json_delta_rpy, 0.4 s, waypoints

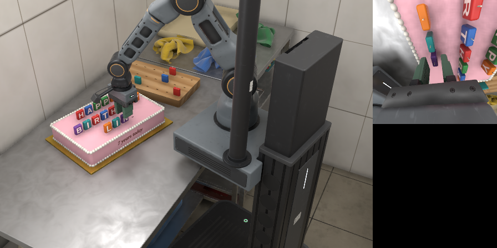R 391 215 115, 1 1 -100, 100 -4 1, 28. Base. Camera -643 1088 1082, 52 -60 -61, -76 -65 0

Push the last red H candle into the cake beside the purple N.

{"arm": {"position": {"x": 0.9, "y": -58.3, "z": 16.3}, "rotation": {"roll": -0.2, "pitch": 0.1, "yaw": 21.5}}, "base": {"forward": 0.2, "left": 0.0, "turn_left": 0.1}}
